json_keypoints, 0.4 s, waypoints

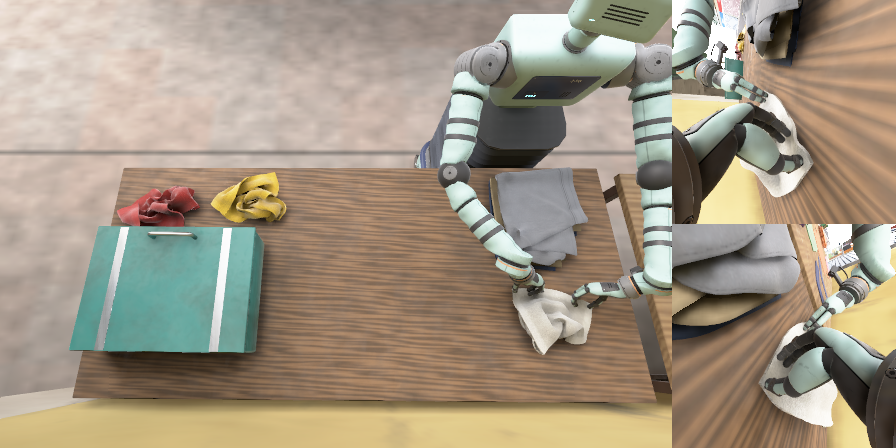R 669 -60 16, 34 -1 -94, 4 100 1, 29, tips 13 19 105, 18 61 105, 3 60 105. L 707 115 16, 48 -14 -86, 27 96 -1, 30, tips 13 -18 104, 17 -61 105, 4 -61 105. Base. Camera 848 -619 1135, -33 -1 -94, -1 100 -1
{"right": {"points": [627.8, -59.5, 128.6, 667.8, -84.8, 15.7, 669.6, -36.0, 15.9], "thumb": [12.8, 19.1, 104.8], "index": [17.5, 61.2, 105.3], "middle": [3.4, 60.0, 105.1]}, "left": {"points": [649.3, 131.8, 119.2, 714.1, 138.6, 15.4, 700.4, 90.7, 15.7], "thumb": [12.8, -18.4, 104.2], "index": [17.2, -61.1, 105.3], "middle": [3.5, -60.6, 104.9]}, "base": [0.0, 0.0, 0.000]}

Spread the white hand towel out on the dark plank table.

{"right": {"points": [629.9, -55.7, 125.7, 669.6, -74.6, 12.7, 671.0, -39.5, 12.7], "thumb": [12.7, 26.8, 104.9], "index": [17.4, 54.4, 105.4], "middle": [3.4, 52.3, 105.2]}, "left": {"points": [649.7, 128.5, 116.7, 712.7, 131.5, 12.7, 702.0, 93.5, 12.7], "thumb": [12.8, -22.4, 104.2], "index": [18.2, -54.6, 105.4], "middle": [3.5, -54.5, 104.9]}, "base": [-0.2, 0.5, 0.000]}
